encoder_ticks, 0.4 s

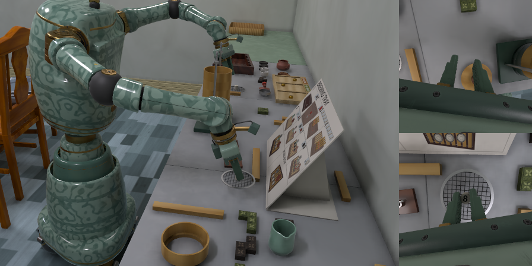R joints 93 48 -90 59 -110 69 -21, 686 -416 61, 37 8 -92, 22 -98 0, 16. L joints 119 51 -111 98 -111 71 8, 609 261 155, 36 -13 -92, -35 -94 -1, 28. Torso joints 239. Base. Camera 674 -1311 618, -11 89 -44, 99 14 4
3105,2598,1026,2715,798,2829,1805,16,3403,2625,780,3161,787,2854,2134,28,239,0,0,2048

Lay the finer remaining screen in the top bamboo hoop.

3213,2705,976,3040,697,2917,2038,0,3400,2624,780,3159,786,2852,2135,28,241,0,0,2048
